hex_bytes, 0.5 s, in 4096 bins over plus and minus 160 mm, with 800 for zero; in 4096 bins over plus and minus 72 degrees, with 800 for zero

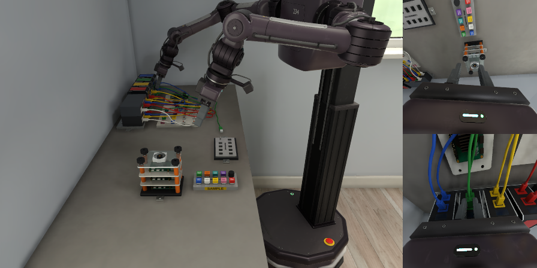R -253 558 1619, -40 91 2, -4 0 -100, 13. L -13 391 833, -37 93 9, -26 -1 -97, 40. Base. Camera 640, -1 47 88, 100 3 0

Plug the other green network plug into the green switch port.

82483B6877EE7F37D6C67800801801800800800A267FC8027FF
